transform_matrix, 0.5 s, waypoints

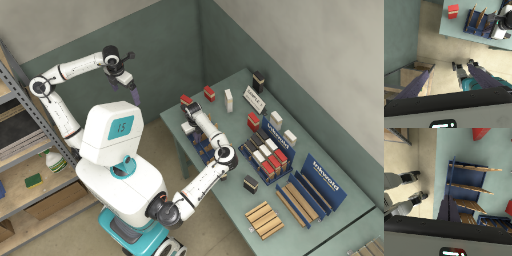R 482 -5 108, 0 0 -100, 92 -38 0, 2. L 347 270 412, 0 0 -100, 0 -100 0, 128. Base. Camera -188 -675 1716, 37 39 -84, 62 -78 -8
right matrix: 0.380 0.925 -0.001 0.482 0.925 -0.380 0.001 -0.005 0.001 -0.001 -1.000 0.108; gripper: 0.002
left matrix: 1.000 -0.001 0.001 0.347 -0.001 -1.000 0.000 0.270 0.001 0.000 -1.000 0.412; gripper: 0.128
base: 0.000 0.000 0.000

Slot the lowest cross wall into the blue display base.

right matrix: 0.380 0.925 0.005 0.482 0.925 -0.380 -0.003 -0.005 -0.001 0.006 -1.000 0.094; gripper: 0.000
left matrix: 1.000 -0.001 0.000 0.347 -0.001 -1.000 0.000 0.270 0.000 0.000 -1.000 0.412
